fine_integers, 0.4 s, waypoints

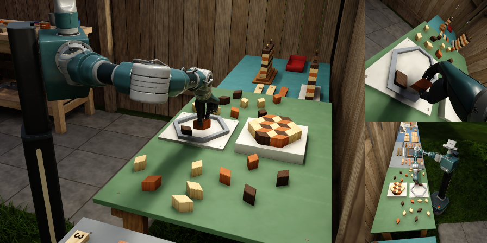R 493 -172 88, 0 0 -100, 65 76 0, 30, tips 15 24 124, 23 69 125, 6 69 125, -10 42 56, -22 42 51. Base. Camera -19 -1319 650, 32 85 -41, 94 -35 1
49265,-17167,8771,10966,29428,24,3024,1511,2404,12395,2323,6943,12491,646,6913,12477,-1013,4244,5593,-2204,4214,5083,0,0,0

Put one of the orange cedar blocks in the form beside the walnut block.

49092,-17636,6271,10847,29482,70,1572,1582,3335,12211,2286,6634,12420,628,6515,12347,-1058,4191,5609,-2150,4171,5122,10,18,-4
